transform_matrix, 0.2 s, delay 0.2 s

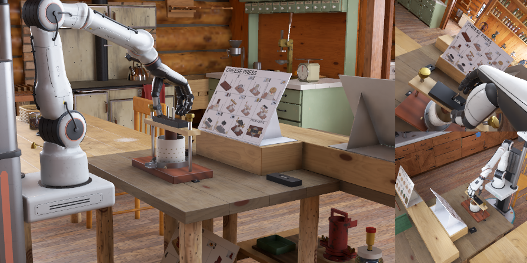R 536 101 234, 1 1 -100, 100 -4 1, 62, tips 22 25 176, 29 108 178, 5 108 177, -17 109 173, -39 111 155. Base. Camera -691 -1715 567, 59 79 -18, 80 -60 0
matrix: 0.037 0.999 0.010 0.536 0.999 -0.037 0.009 0.101 0.010 0.010 -1.000 0.234; gripper: 0.062; thumb: 0.022 0.025 0.176; index: 0.029 0.108 0.178; middle: 0.005 0.108 0.177; ring: -0.017 0.109 0.173; little: -0.039 0.111 0.155
base: 0.000 0.000 0.000

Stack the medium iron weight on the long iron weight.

matrix: 0.036 0.999 0.009 0.536 0.999 -0.036 0.009 0.102 0.009 0.008 -1.000 0.237; gripper: 0.063; thumb: 0.022 0.023 0.177; index: 0.029 0.111 0.179; middle: 0.005 0.105 0.176; ring: -0.017 0.108 0.173; little: -0.039 0.112 0.155
